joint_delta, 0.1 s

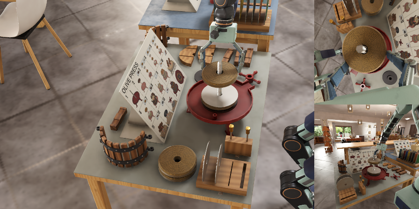R joints -1 23 -11 108 25 56 -114, 482 14 224, 0 28 -96, 100 -1 -1, 130. Torso joints 316. Base. Camera 307 1280 1274, 25 -68 -69, -96 -26 -9

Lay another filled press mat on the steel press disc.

R502548501524537436455492 T501 B500500500
